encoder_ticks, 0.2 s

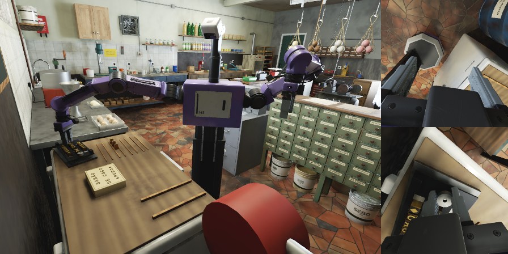R joints 128 55 -59 52 48 -74 29, 240 -807 60, 0 0 -100, -100 4 0, 26. L joints 170 56 36 111 -10 -118 138, 400 289 338, 1 0 -100, 87 -50 1, 94. Torso joints 754. Base. Camera 1220 -46 562, -93 -6 -36, -8 100 3
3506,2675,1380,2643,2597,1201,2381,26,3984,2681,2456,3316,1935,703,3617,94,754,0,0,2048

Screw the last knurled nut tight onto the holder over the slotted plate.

3470,2662,1364,2643,2659,1186,2778,0,3983,2682,2456,3316,1934,702,3616,94,754,0,0,2048
